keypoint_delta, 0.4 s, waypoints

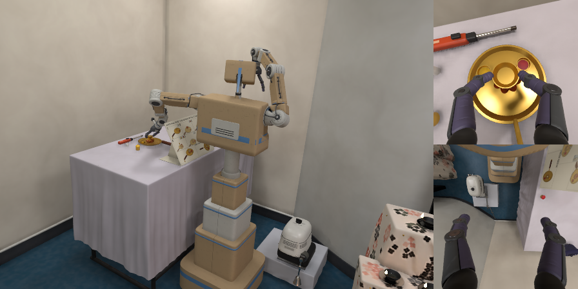R 273 344 2201, 0 100 0, -85 0 53, 126, tips 0 -74 146, 0 74 147. L -469 799 2396, -49 74 46, 69 0 72, 43, tips 0 30 146, 0 -30 146. Base. Camera 1765, 2 33 94, 100 -6 0

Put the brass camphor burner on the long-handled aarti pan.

R500500500 L500507499490499490510499511t500494498i500509498 B500500500
